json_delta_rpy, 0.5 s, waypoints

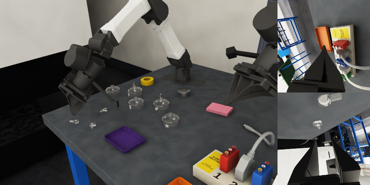R 561 -413 874, 44 -54 -72, 79 62 2, 34. L 465 77 997, 62 -31 -72, -53 52 -68, 0. Camera 1016 305 1306, -66 -61 -43, -64 76 -9

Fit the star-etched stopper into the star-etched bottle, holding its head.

{"right": {"position": {"x": 2.4, "y": -2.3, "z": -17.4}, "rotation": {"roll": -0.2, "pitch": 0.2, "yaw": -4.1}}, "left": {"position": {"x": 0.0, "y": -0.1, "z": 0.2}, "rotation": {"roll": 0.0, "pitch": -0.1, "yaw": 0.0}}}
